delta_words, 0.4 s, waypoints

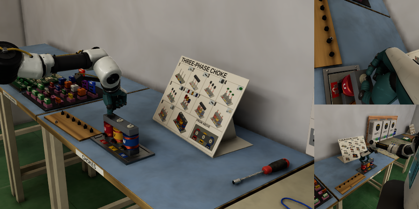R -171 563 1382, -1 100 0, 6 0 100, 4, tips 17 33 106, 18 60 108, 6 43 74, -10 40 66, -21 39 59. Base. Camera 663, 0 35 94, 100 1 0

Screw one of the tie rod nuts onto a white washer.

R right 0 tipaway 0 close 4t500503500i500494500m500500499r500500500l500500500 B500499500
